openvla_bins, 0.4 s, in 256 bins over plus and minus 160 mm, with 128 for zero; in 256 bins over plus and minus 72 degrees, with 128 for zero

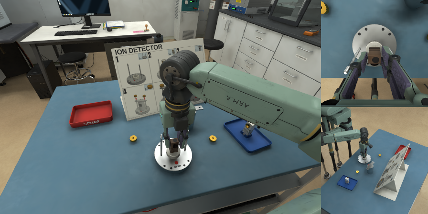R 43 107 498, 0 77 64, 98 -15 17, 31. Base. Head -9 40. Camera 489, 0 -77 -64

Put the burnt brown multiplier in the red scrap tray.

128 128 128 128 128 128 29 128 128 128 128 128
